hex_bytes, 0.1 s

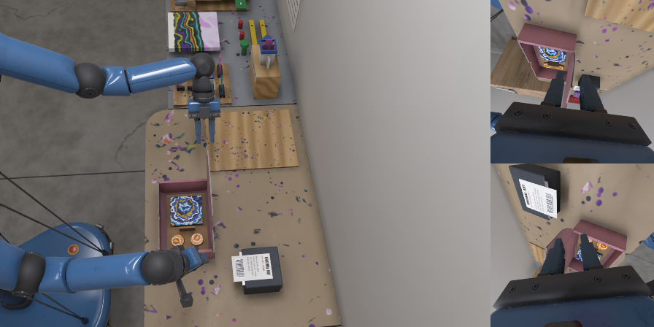R -45 1186 387, 35 87 35, -80 47 -37, 30. L -42 1174 777, 6 81 -59, 99 0 11, 30. Base. Camera 1372, 6 86 51, 100 -7 0

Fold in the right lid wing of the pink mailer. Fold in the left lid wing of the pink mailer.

86478D7CC78373194DAE5800800800800800800AE4800800800
